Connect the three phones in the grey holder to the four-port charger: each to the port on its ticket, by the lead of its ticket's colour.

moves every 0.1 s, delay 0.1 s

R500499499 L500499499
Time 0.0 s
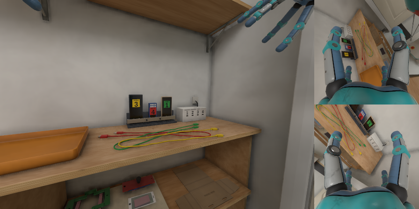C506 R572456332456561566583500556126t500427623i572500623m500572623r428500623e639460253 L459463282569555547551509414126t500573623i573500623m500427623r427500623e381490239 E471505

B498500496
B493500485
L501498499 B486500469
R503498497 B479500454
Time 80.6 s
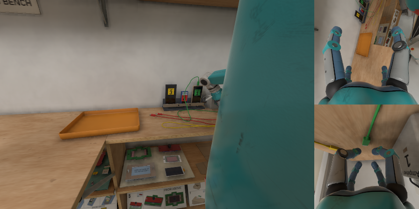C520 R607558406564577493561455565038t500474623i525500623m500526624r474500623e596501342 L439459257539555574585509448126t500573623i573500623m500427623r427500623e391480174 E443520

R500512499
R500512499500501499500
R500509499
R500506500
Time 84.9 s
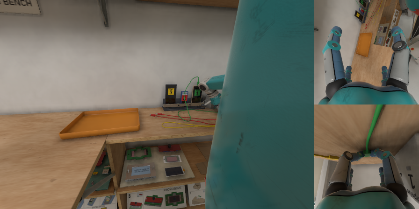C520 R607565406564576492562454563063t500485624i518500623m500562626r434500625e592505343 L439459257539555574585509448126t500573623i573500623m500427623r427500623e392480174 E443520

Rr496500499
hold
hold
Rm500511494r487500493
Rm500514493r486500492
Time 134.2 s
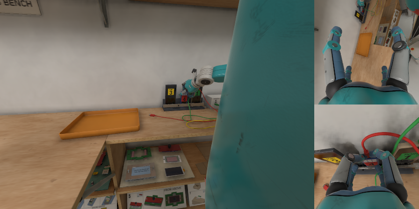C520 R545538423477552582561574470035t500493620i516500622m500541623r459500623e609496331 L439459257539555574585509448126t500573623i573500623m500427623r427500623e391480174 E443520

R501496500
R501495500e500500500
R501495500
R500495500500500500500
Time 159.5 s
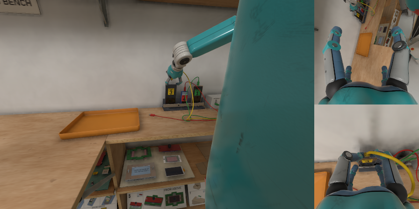C520 R523519417494557582573558465040t500487621i515500622m500541623r459500623e588459348 L439459257539555574585509448126t500573623i573500623m500427623r427500623e392480174 E443520

hold
hold
hold
hold
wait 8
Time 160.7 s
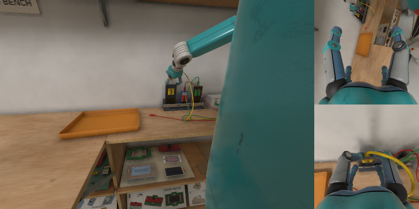C520 R523519417494557582573558465040t500487621i515500622m500541623r459500623e588459348 L439459257539555574585509448126t500573623i573500623m500427623r427500623e392480174 E443520

hold
hold
hold
hold
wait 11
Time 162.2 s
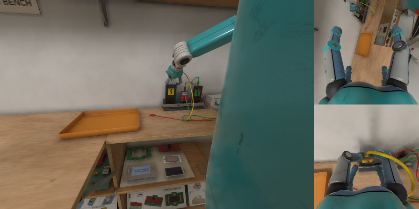C520 R523519417494557582573558465040t500487621i515500622m500541623r459500623e588459348 L439459257539555574585509448126t500573623i573500623m500427623r427500623e392480174 E443520

hold
hold
hold
hold
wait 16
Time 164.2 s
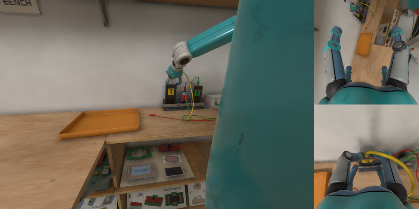C520 R523519417494557582573558465040t500487621i515500622m500541623r459500623e588459348 L439459257539555574585509448126t500573623i573500623m500427623r427500623e392480174 E443520

hold
hold
hold
hold
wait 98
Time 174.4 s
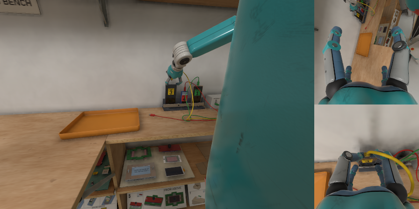C520 R523519417494557582573558465040t500487621i516500623m500541623r459500623e588459348 L439459257539555574585509448126t500573623i573500623m500427623r427500623e392480174 E443520

hold
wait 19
R500498501496500500500
R500499503491501500500
R500501505489502499500
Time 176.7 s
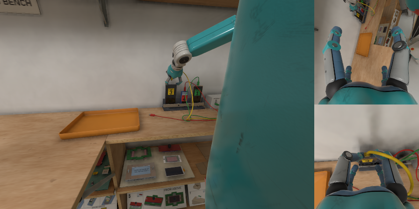C520 R523519417494561579573557462040t500487621i516500623m500541623r459500623e588459348 L439459257539555574585509448126t500573623i573500623m500427623r427500623e391480174 E443520

R500502506487502499500
R500503505487502500500
R501504504489502500500
R501503503492502500500
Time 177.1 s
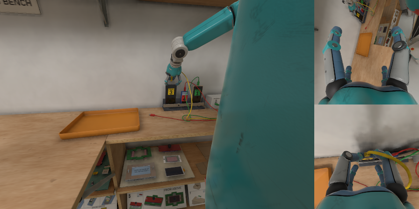C520 R523521419497574567572548450040t500487621i516500623m500541623r459500623e581452348 L439459257539555574585509448126t500573623i573500623m500427623r427500623e392480174 E443520

R500501502495501500500
R500500501497500500500
hold
hold
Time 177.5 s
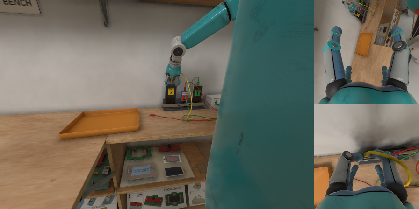C520 R523522420498579562572544446040t500487621i516500623m500541623r459500623e576447349 L439459257539555574585509448126t500573623i573500623m500427623r427500623e392480174 E443520

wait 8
R501500499
R502500498
R502501498
R501502499
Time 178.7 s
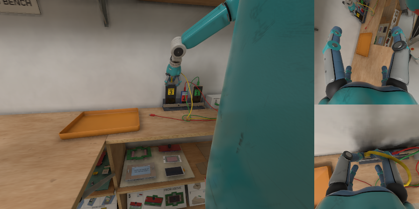C520 R523522420498579562572544446040t500487621i516500623m500541623r459500623e576447349 L439459257539555574585509448126t500573623i573500623m500427623r427500623e392480174 E443520

R500502499
R500501500
R501502500
R501502499
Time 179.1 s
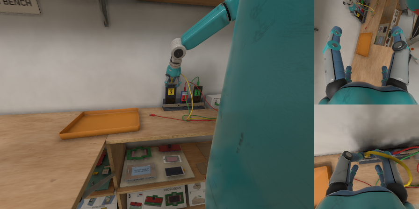C520 R523524420498579562572544446040t500487621i516500623m500541623r459500623e575447349 L439459257539555574585509448126t500573623i573500623m500427623r427500623e392480174 E443520

hold
R501501500
hold
hold
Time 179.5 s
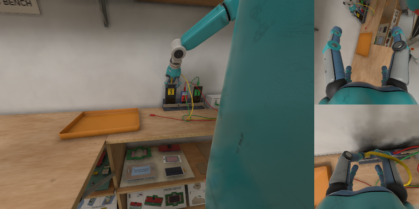C520 R523524420498579562572544446040t500487621i516500623m500541623r459500623e575447349 L439459257539555574585509448126t500573623i573500623m500427623r427500623e392480174 E443520

hold
R501503500
R501505500
R502506500
R502507500
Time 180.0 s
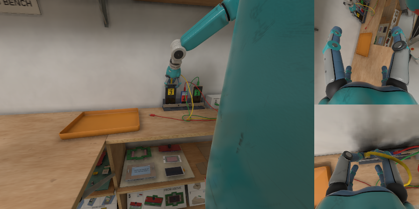C520 R523525420498578562572544446040t500488621i516500622m500541623r459500623e574446349 L439459257539555574585509448126t500573623i573500623m500427623r427500623e391480174 E443520

R502508500
R502508500
R502506500
R502506500
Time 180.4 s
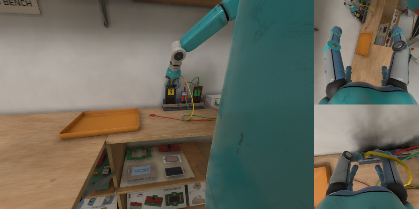C520 R523526420498578563572545446040t500488621i516500622m500541623r459500623e573446349 L439459257539555574585509448126t500573623i573500623m500427623r427500623e392480174 E443520

R502506500
hold
hold
R502502500
R502499500
